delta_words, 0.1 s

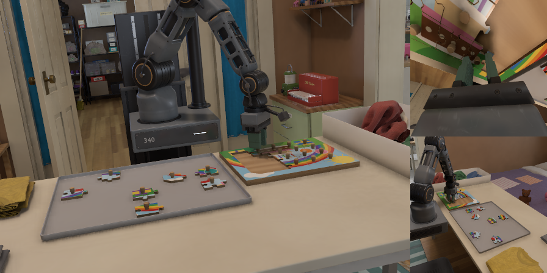R 131 377 1262, 0 100 1, -53 1 -85, 27. Base. Camera 424, -2 26 96, 100 9 0

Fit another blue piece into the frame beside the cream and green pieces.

R left 19 up 18 near 27 cw 8 B500500500
